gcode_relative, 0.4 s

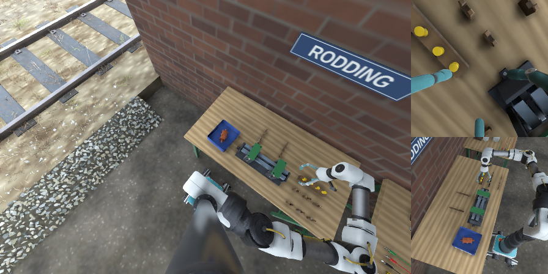R 504 -463 135, -2 4 -100, -33 94 4, 98, tips 0 -55 199, 48 28 199, -48 28 200. Base. Camera 21 23 1119, 29 23 -93, 61 -79 -1

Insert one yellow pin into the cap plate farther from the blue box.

G91 G1 X19.8 Y-68.6 Z-25.1 A0.9 B0.4 C7.1 S97.2
